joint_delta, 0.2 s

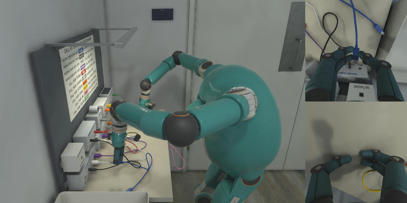R joints 76 86 -84 111 83 -63 -5, 418 -372 0, 4 -3 -100, 64 77 0, 18, tips 0 -18 130, 12 17 130, -12 17 131. L joints 92 71 -77 105 91 -75 -35, 499 230 108, 11 -6 -99, 0 100 -6, 8, tips 0 13 144, 12 -13 146, -12 -13 147. Torso joints 460. Base. Camera 339 1010 682, 2 -93 -38, -100 -2 -1

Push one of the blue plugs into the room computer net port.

R509528509574491481549501t500500499i500500500m500500500 L483477496443492514461492t500468480i500528485m500527485 B500500500
